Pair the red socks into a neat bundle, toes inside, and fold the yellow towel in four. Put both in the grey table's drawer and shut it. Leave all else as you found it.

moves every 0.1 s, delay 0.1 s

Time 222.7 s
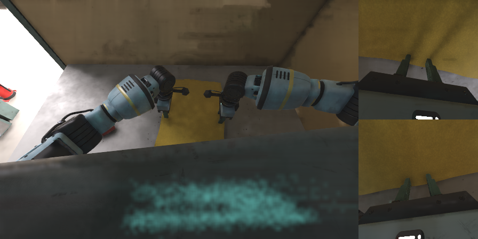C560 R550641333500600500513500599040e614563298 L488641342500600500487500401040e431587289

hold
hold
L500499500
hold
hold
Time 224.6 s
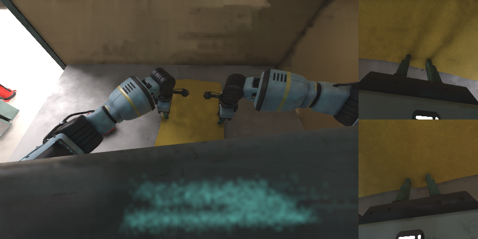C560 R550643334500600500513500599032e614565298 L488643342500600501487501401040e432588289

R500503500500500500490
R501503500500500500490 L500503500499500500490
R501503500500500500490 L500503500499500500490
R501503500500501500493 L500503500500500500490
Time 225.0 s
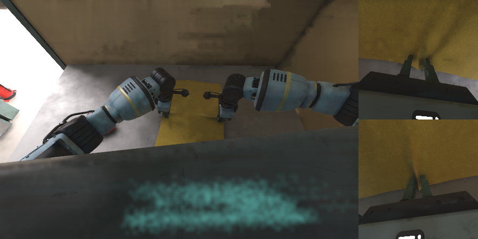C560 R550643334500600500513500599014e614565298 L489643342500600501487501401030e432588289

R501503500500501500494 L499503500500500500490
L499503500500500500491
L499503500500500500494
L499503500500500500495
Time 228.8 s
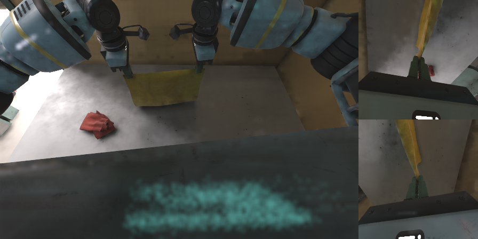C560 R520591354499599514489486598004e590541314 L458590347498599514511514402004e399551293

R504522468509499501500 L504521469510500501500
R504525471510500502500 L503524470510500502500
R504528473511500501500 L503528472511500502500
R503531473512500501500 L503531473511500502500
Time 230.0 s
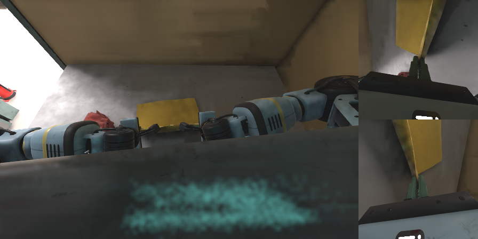C560 R525628316494581559491441580004e600569304 L462627310493580559509559420004e389578275

R502521480510499501500 L502521480509500501500
R502517483509500501500 L502517484508500501500
R502515486507500501510 L502515486507500501510
R501509490505500501506 L501509490505500501506
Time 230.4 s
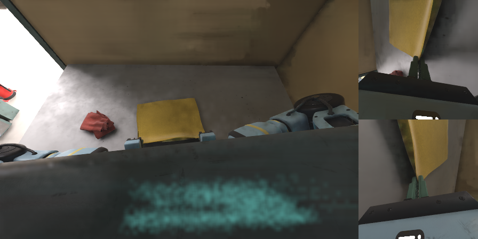C560 R525637308493572569491431572004e597580300 L463636302492572569508569428004e391588269

R501504495503500501513 L500505494503500500511
R501502498501500500500
hold
R500500500 L500499501
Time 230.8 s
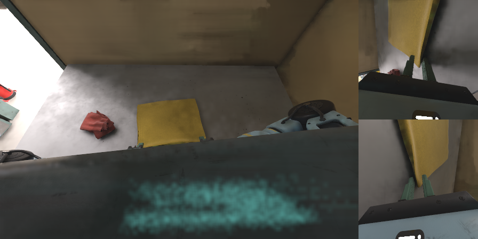C560 R526640304492567573493426567023e597584298 L463640298492567573508574433023e392591267

R500499500499500500507 L500499500500500500507
R500497497497500500500 L501496497497500500500
R501495491492500499500 L501494492492500500500
R501488487487500498500 L502487488487500499500
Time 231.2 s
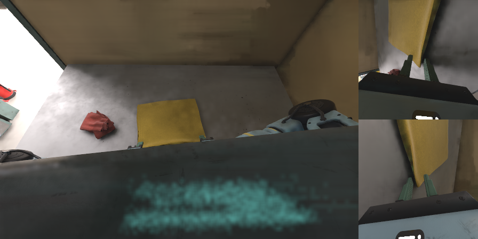C560 R526639304492569572492427568030e597583298 L463639297492569572508573432030e392591267

R501483487483500498505e505485507 L502483486483500498505
R501479492479501497500e507478510 L501479491479500497500
R501476499477500497505e508473511 L500476498477499497505
R499475505477498497500e508470511 L501475502478497496500e498480516
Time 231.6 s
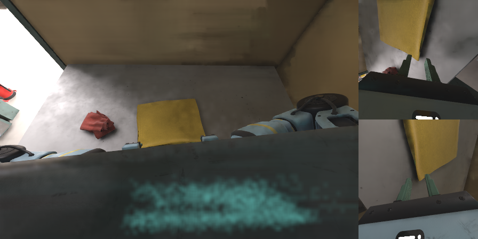C560 R526632299495584554491446584035e599577301 L464632292494584553509554416035e390587269

R496477511478495496500 L503476503479495496500
R491482524482489496500 L505482503483489495500e505487514
R488490535486484495500 L507490503486483495503e507488515
R485494543490479495500 L509495504490479495500e509486517
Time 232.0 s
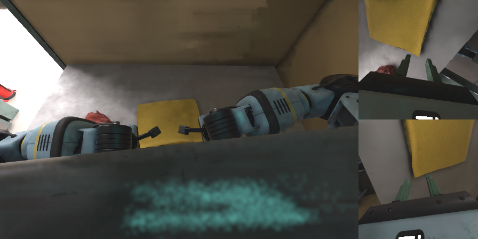C560 R524623304496597525480475595040e602564305 L465622293496597526520526405040e391580276

R484497547492476496504 L510498505492476495500e510490515
R483499548492475496500 L511499505492475495500e510492513
R483498548492475496500 L511498505493475496500e510495510
R483498545493475496500 L512499505494475496500e511501506
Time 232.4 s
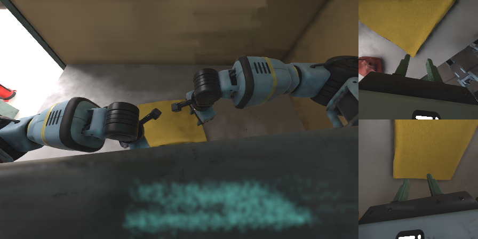C560 R518621324497599510448490585044e595557310 L469621295496599510553511416043e395575282

R483500540494475496500 L514501505494475496503
R480502532496474497500 L517502506495475497500e514506506
R478503524497473498500 L519502508497475498500e516499511
R476504516499473499500 L522504510499474499500e519500511
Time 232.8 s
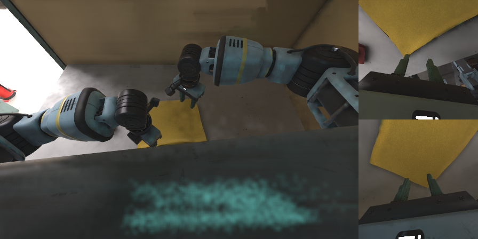C560 R510621341500600500420500560044e581554315 L475621297499600501581501441046e400577285

R475506510500473499500 L523506510500473499500e522507508
R474506507501473500500 L524506510500473499500
R474506507500473500500 L524506510500473500500
R474505507500473500500 L524505511500473500500e525505507
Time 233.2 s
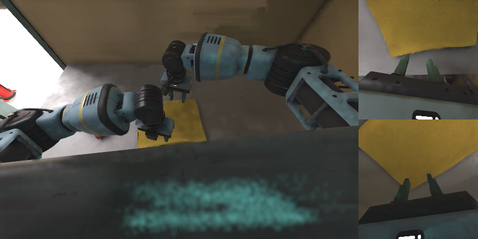C560 R500623347501600499404501528044e567555317 L484623301500600499596500472046e410579288

R475506506500475500500 L523506509500475500500e521497509
R485504504500484500500 L514504506500485500500e512495507
hold
hold
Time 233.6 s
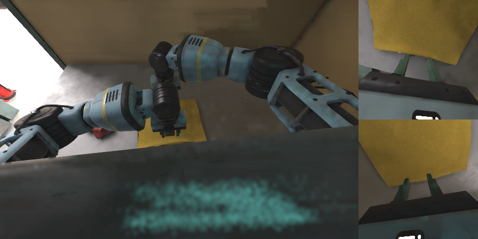C560 R489626349501600499401501490044e556556316 L494625306499600499599501511046e419579292

L500499500501500499500
hold
L500500500500500500500
R499502500500500500503 L500502500
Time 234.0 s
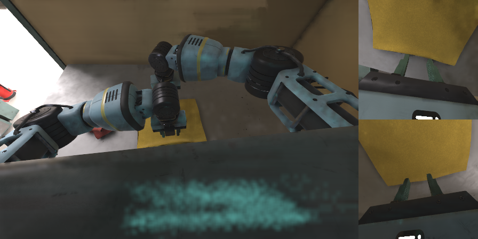C560 R489626350501600499401501489044e556556316 L494625306500600500599500511046e418579292

R498509502 L500510498
R496517504501500500503 L500518497500500500504
R495521505 L499522497
R495521505501499501500 L499522497
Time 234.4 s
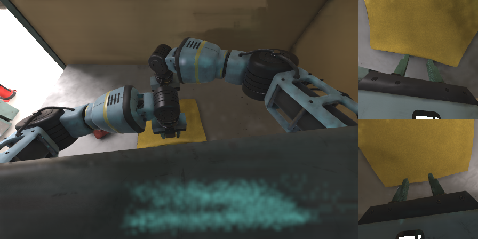C560 R489628350501600499401500489050e554558315 L494628305500600499599500511046e418581291

R496521505 L499522497
R496520505 L499520496
R497512503 L499513498
R499504501500500500503 L499505499501500500503
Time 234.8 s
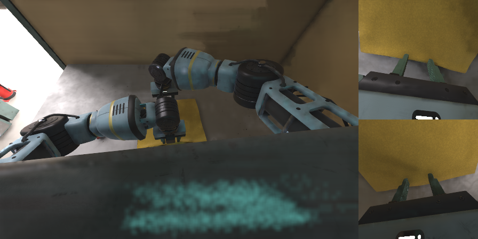C560 R487638352500600500401500488050e549563313 L494638304500600499599500511050e418585288

L500500500
hold
hold
hold
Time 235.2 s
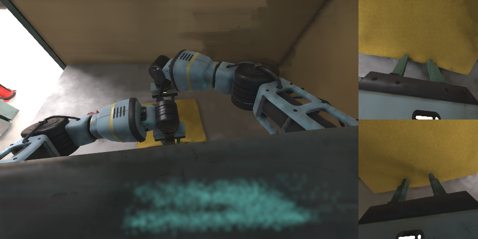C560 R486640353500600500401500488053e548564313 L493640303500600500599500511050e418586287

hold
hold
L500500500500500500497
hold
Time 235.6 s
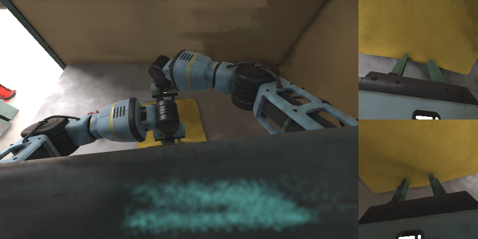C560 R486640353500600500401500488053e548564313 L493640303500600500599500511051e418586287

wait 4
L500501500500500500503
hold
hold
L501500500500500500497
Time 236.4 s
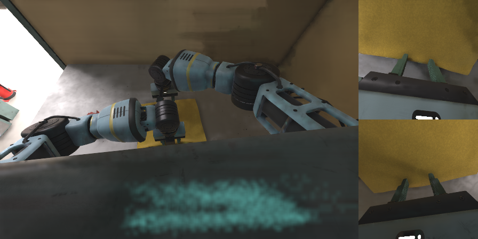C560 R486640353500600500401500488053e548564313 L493640303500600500599500511052e418586287

hold
hold
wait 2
R500501500 L500501500
R500503500 L500503500500500500503
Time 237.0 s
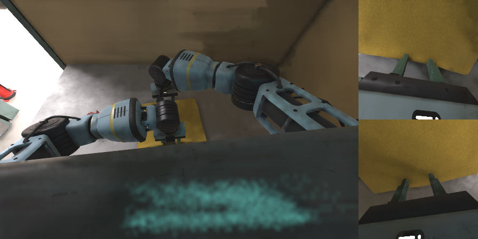C560 R486640353500600500401500488053e548564313 L494640303500600500599500511049e418586287

R500504500
R500505500 L500503500
R500505500 L500503500500500500497
R500504500 L500503500
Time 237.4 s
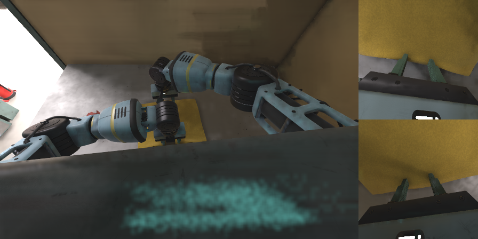C560 R486642353500600500401500488053e548565312 L494641303500600500599500511052e418586287

R500504500500500500497 L500502500
R500505500500500500496 L500502500
R500505500500500500490 L500503500
R500504500500500500503 L500503500
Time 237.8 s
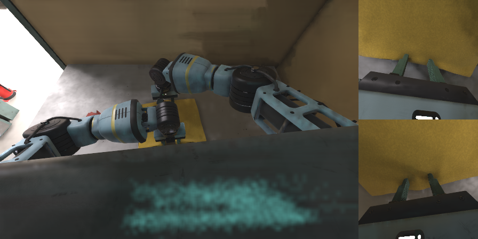C560 R486643353500600500401500488049e547565312 L494642303500600500599500511050e418587287

R501504500500500500490 L500503500499500500490
R501505500500500499490 L500503500499500500490
R501504500500500499490 L499503500500500500490
R501504500500500500490 L499503500500500500490
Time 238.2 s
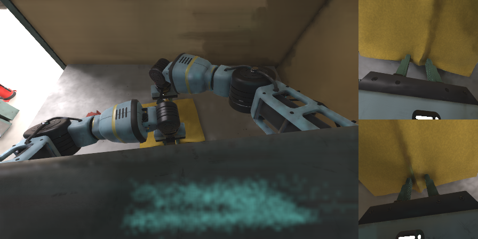C560 R486643353500600500401500488033e547566312 L494642304500600500599500511040e418587287

R501504501500500500490 L499503500500500500490
R501504500500500499490 L499504500500500500490
L499504500500500500490
R501505501500500500490 L499503500499500501490
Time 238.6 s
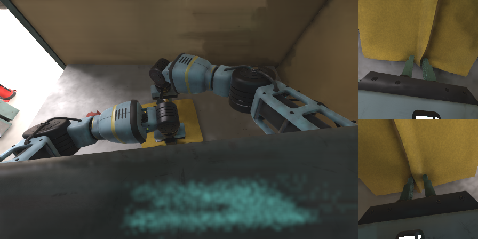C560 R486643353500600500401500488024e547566312 L494642304500600500599500511022e418587287

R501504501500500500490 L499503500499500501490
R502504501500500499491 L499504500500500500492
R502505501500500499492 L499504500500499500492
R501504501500500500494 L499504500499499500494
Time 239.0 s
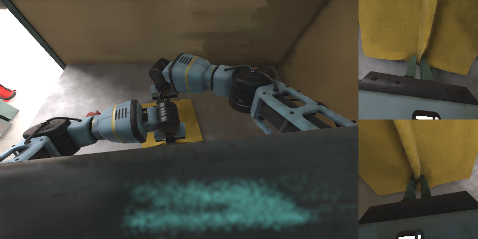C560 R486643353500600500401500488012e547566312 L494642304500600501599500511012e418587287

R502504501500500500494 L499504500499500500494
R502505501500500499495 L499504500500500500494
R501505501500500499495
R501504501500500500495
